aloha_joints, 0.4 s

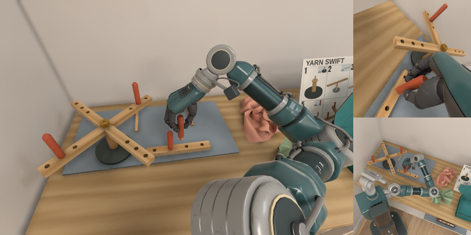R joints 128 123 -103 122 109 -90 -41, 279 -398 170, 1 -1 -100, 68 73 0, 12, tips 15 34 124, 24 61 125, 6 61 125, -10 41 57, -22 41 52. Torso joints 609. Base. Head -58 43. Camera 94 -76 556, 39 -62 -69, -85 -53 0
[2.236, 2.141, -1.798, 2.137, 1.898, -1.562, -0.712, 0.12, 0.015, 0.034, 0.124, 0.024, 0.061, 0.125, 0.006, 0.061, 0.125, -0.010, 0.041, 0.057, -0.022, 0.041, 0.052, 0.609, 0.000, 0.000, 0.000, -1.013, 0.752]

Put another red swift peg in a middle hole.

[2.262, 1.906, -1.815, 2.233, 1.919, -1.431, -0.408, 0.00, 0.017, 0.049, 0.120, 0.022, 0.053, 0.123, 0.006, 0.054, 0.123, -0.010, 0.041, 0.057, -0.022, 0.042, 0.051, 0.609, 0.000, 0.000, 0.000, -1.013, 0.752]
